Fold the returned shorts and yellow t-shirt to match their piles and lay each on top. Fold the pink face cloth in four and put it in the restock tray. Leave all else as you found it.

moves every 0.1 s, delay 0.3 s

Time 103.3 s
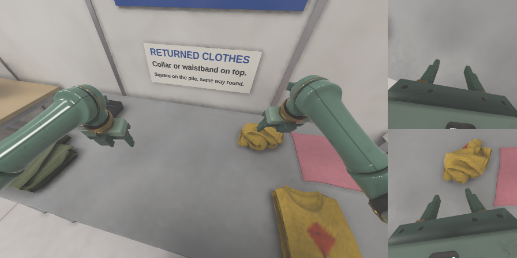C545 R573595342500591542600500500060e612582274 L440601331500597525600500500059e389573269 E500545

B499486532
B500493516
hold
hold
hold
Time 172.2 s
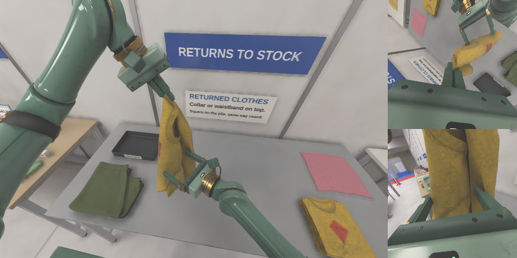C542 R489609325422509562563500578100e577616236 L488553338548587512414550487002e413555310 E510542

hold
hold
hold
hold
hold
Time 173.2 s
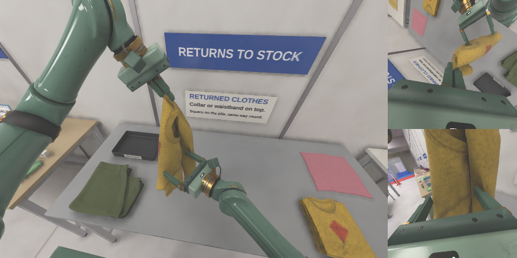C542 R489609325422509562563500578100e577616236 L488553338548587512414550487002e413555310 E510542

hold
hold
hold
hold
hold
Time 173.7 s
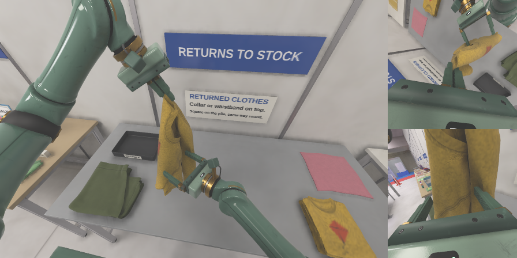C542 R489609325422509562563500578100e577616236 L488553338548587512414550487002e413555310 E510542

hold
hold
hold
hold
hold
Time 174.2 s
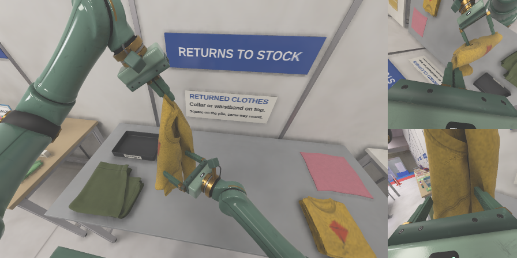C542 R489609325422509562563500578100e577616236 L488553338548587512414550487002e413555310 E510542

hold
hold
hold
hold
hold
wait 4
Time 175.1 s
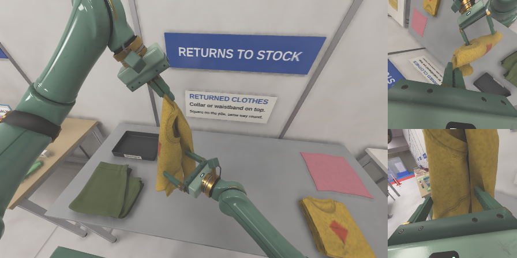C542 R489609325422509562563500578100e577616236 L488553338548587512414550487002e413555310 E510542

hold
hold
hold
hold
hold
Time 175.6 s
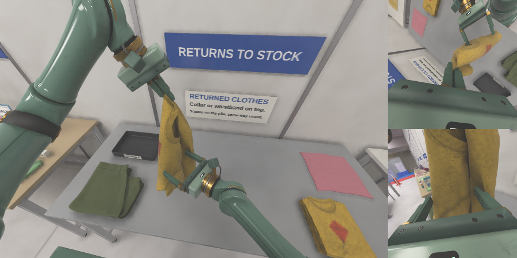C542 R489609325422509562563500578100e577616236 L488553338548587512414550487002e413555310 E510542

L500499499501501500500
L500499499502503501500
L500500499503505501500
L500500500503506501500
L500500500503507501500
L500499500503507502500
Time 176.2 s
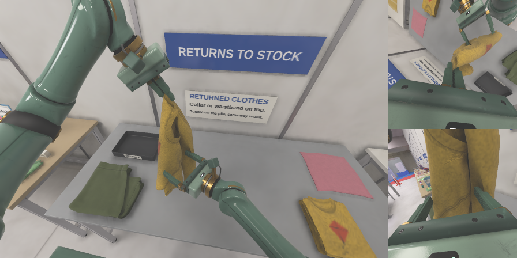C542 R489609325422509562563500578100e577616236 L488553338548587513413549491002e413555310 E510542

L500499499503507502500
L500499499504507501500
L500500499504507501500e505505501
L500500499504507501500
L500500500503507502500
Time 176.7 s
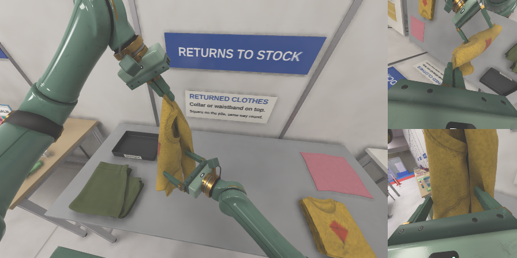C542 R489609325422509562563500578100e577616236 L488553338547587512412547503002e414555310 E510542

L500499500503506502500
L500499499504506502500
L500499499504507501500
L500499499503507501500
L500499500503507501500
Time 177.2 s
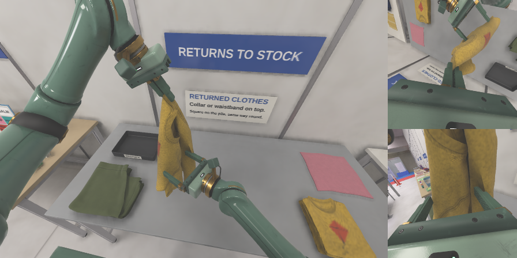C542 R489609325422509562563500578100e577616236 L488553338546588512412544517002e415557311 E510542

L501500500504507501500e498497500
L501500499504507502500
L500499499503507502500
L499499499503507501500
L500499500503507501500
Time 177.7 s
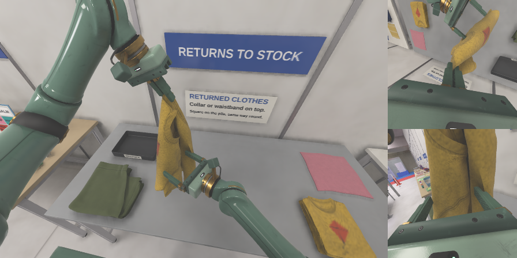C542 R489609325422509562563500578100e577616236 L488553338546588512414541531002e416557311 E510542

L500500500504507501500
L500500500504507501500
L500500499504507502500e499497500
L500499499503507502500
L500499499503506501500e498495500
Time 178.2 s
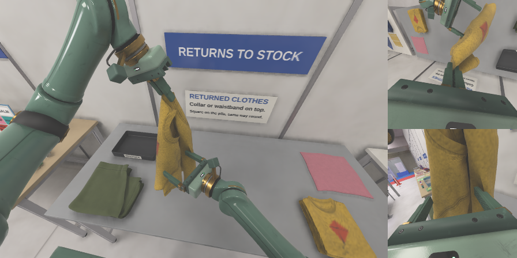C542 R489609325422509562563500578100e577616236 L488553338545588512418536544002e416556311 E510542

L500499500503506501500
L500499500504506501500
L500499499503506501500
L500500499502504501500
hold
